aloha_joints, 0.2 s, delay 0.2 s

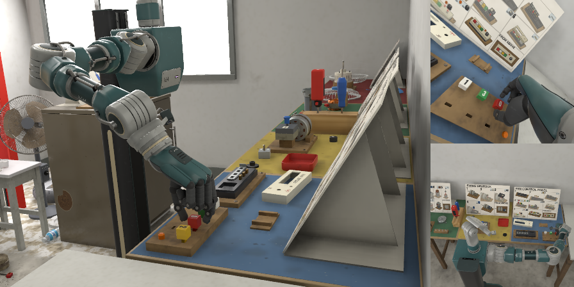R joints 48 89 -63 69 115 -42 -32, 472 -619 47, 0 2 -100, 100 1 0, 18, tips 15 24 125, 15 70 126, 6 44 75, -10 40 66, -21 39 59. Torso joints 630. Camera 824 -1332 383, -38 89 -24, 92 38 -6
[0.839, 1.558, -1.103, 1.209, 2.005, -0.739, -0.557, 0.18, 0.015, 0.024, 0.125, 0.015, 0.070, 0.126, 0.006, 0.044, 0.075, -0.010, 0.040, 0.066, -0.021, 0.039, 0.059, 0.630]

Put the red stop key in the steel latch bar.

[0.835, 1.554, -1.105, 1.202, 2.010, -0.735, -0.564, 0.18, 0.015, 0.024, 0.124, 0.015, 0.070, 0.126, 0.006, 0.044, 0.074, -0.010, 0.040, 0.066, -0.021, 0.039, 0.059, 0.630]
